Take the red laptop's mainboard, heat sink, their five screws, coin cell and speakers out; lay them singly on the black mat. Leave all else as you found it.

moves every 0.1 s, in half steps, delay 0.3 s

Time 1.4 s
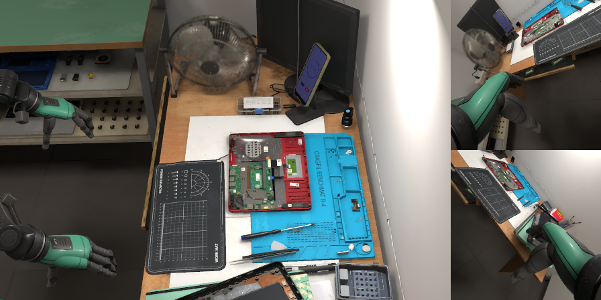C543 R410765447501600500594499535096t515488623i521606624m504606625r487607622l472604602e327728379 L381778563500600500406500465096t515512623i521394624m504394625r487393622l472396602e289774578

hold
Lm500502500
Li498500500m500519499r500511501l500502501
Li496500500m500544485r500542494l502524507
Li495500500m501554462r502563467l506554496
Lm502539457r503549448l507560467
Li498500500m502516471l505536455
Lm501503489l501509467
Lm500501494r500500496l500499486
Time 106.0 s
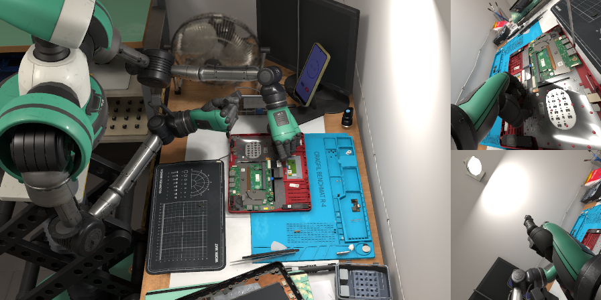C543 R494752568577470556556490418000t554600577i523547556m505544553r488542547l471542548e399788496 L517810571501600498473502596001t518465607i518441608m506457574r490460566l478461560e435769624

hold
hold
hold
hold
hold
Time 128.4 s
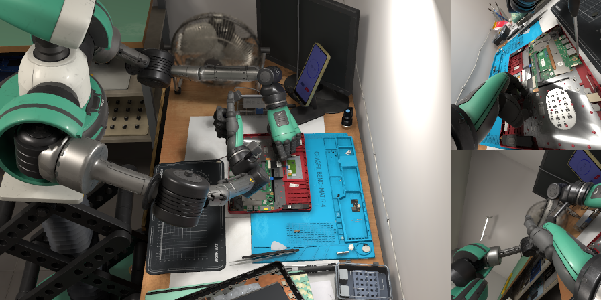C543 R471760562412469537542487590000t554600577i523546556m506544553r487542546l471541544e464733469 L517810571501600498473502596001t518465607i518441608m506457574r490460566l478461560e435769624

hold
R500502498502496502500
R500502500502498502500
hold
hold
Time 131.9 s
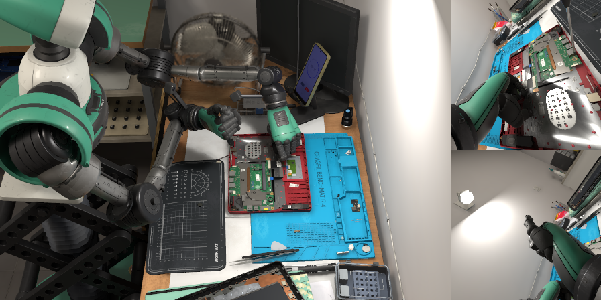C543 R498757561593465511507488401000t554600577i523546556m506544553r487542546l471541544e432777502 L517810571501600498473502596001t518465607i518441608m506457574r490460566l478461560e435769624

hold
hold
R500502502500496500500
R500506504500494500500 L498510500
R500508504500492500500
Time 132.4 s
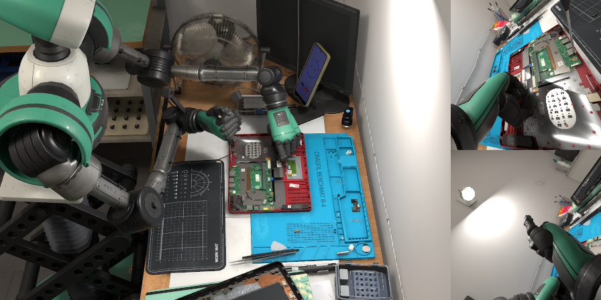C543 R497757562592465518514488402000t554600577i523546556m506544552r487542546l471541544e432777499 L517810571501600498473502596001t518465607i518441608m506457574r490460566l478461560e435769624

R500506502500492500500 L498512500
R500504502500494500500 Li499499502
R500502502500496500500e491506495
R502504502500496502500e485510495
R502504500500494502500e483510496
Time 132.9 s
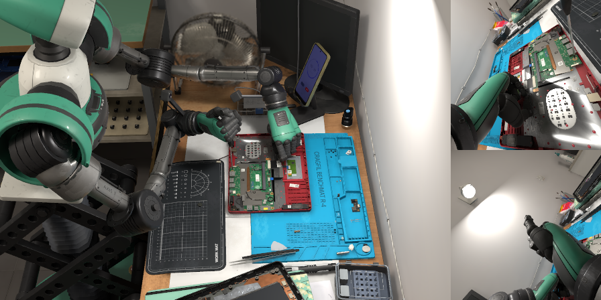C543 R497759563591465523520488403000t554600577i523546556m506544552r487542546l471541544e432778497 L517810571501600498473502596001t518465607i518441608m506457574r490460566l478461560e435769624

hold
hold
hold
hold
hold
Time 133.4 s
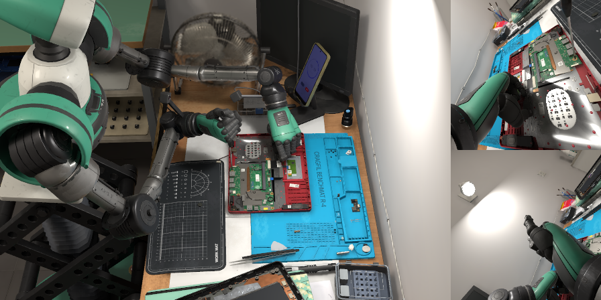C543 R497759563590466526523488403000t554600577i523546556m506544552r487542546l471541544e429779496 L517810571501600498473502596001t518465607i518442608m506457574r490460566l478461560e435769624

R502502500
hold
R502504500 Li499498501
hold
Ri500501500m499501500r500501502l500500502
hold
Ri500501499r500501501
Ri500501499l500501501
Ri500502498m500503499r500502498l500501499
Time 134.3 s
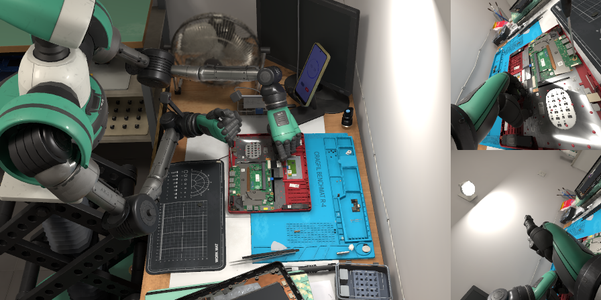C543 R497759563590466526523488403000t554600577i523546556m505544553r487542548l471540545e429779496 L517810571501600498473502596001t518465607i518441608m506457574r490460566l478461560e435769624

R502500500500500500500l500502497
R502494500
R502490500500502498500
R502490498502508496500r500502499e509494509
R503494494502514498500i500502499m500502500l499501499e512490517 Li499498502
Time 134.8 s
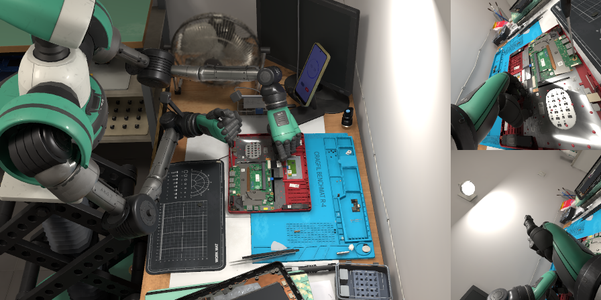C543 R497759563591467526523488403000t554600577i523546556m505544553r488542547l471541544e429779496 L517810571501600498473502596001t518465607i518441608m506457574r490460566l478461560e435769624

R503498494500516500500e514488519
R502500496500514500500
R502502498500506500500
R500502502500498502500
R502502502500492502500
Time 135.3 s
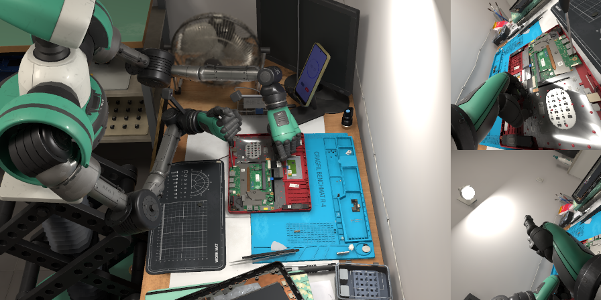C543 R497758562592465518514488402000t554600577i523546556m505544553r488542546l471540544e432777499 L517810571501600498473502596001t518465607i518441608m506457574r490460566l478461560e435769624

R500502502500492500500
R500504502500492500500
R500504502500492500500
R500504502500494500500
R500504502500494500500
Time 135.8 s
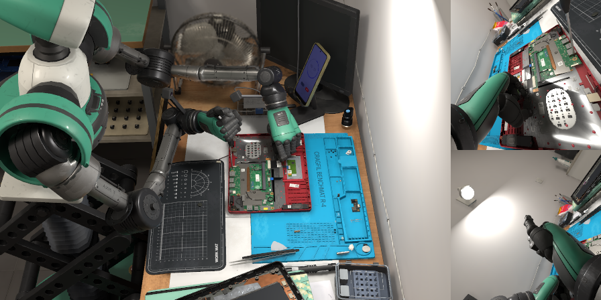C543 R497758562592465520517488402000t554600577i523546556m505544553r488542546l471540544e431778498 L517810571501600498473502596001t518465607i518441608m506457574r490460566l478461560e435769624

hold
R502504502500496500500
hold
R502502500
hold
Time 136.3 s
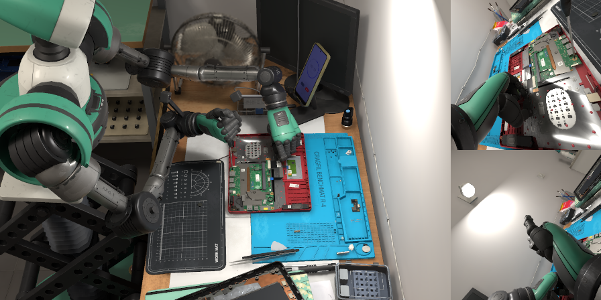C543 R497759563591465524522488403000t554600577i523546556m505544553r488542546l471540544e431778496 L517810571501600498473502596001t518465607i518441608m506457574r490460566l478461560e435769624

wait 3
R500502500
hold
hold
Ri500501500m500501500r500501502l500500502
R502502500
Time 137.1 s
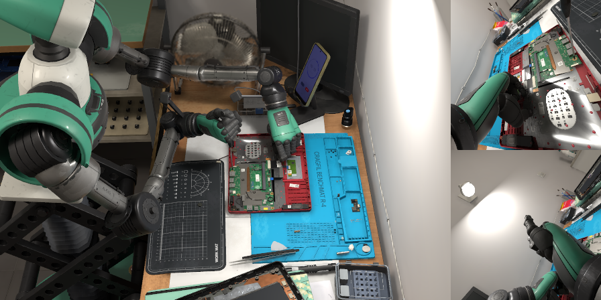C543 R497759563590465525523488403000t554600577i523546556m505544553r488542546l471540544e431778496 L517810571501600498473502596001t518465607i518441608m506457574r490460566l478461560e435769624

Ri500501499r500501501
R502496500i500501499l500501501
R502492500i500502499m500503499r500502498l500502497
R502492496500506500500
R501494494500514500500m500502499e510494515
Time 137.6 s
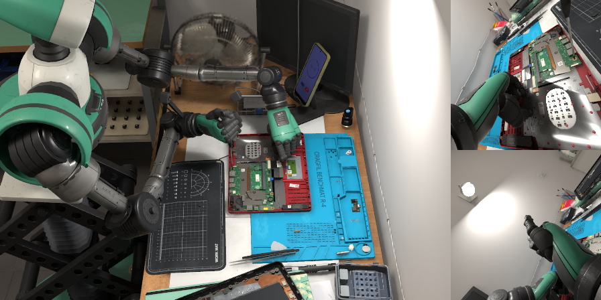C543 R497759563591466525523488403000t554600577i523546556m505544553r488542548l471540546e431778496 L517810571501600498473502596001t518465607i518441608m506457574r490460566l478461560e435769624

R501498494500518500500l500501499
R504498496500514500500e514488519
R502500500500506500500
R502500502500496500500
R500504502500492500500 Li500499502
